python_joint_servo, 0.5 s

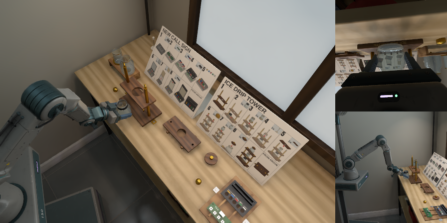R joints -20 55 18 114 -155 48 -23, 595 310 58, 78 25 -57, -31 95 0, 74. Torso joints 569. Base. Camera 561 -397 1095, 19 50 -84, 93 -37 -1
arm.servo_j([-0.347, 0.958, 0.316, 1.994, -2.704, 0.846, -0.394])
arm.gripper.move(0.074)
torso.move(0.569)
base.move(0.000, 0.000, 0.000)

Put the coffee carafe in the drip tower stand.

arm.servo_j([-0.344, 0.985, 0.303, 1.901, -2.701, 0.782, -0.420])
arm.gripper.move(0.068)
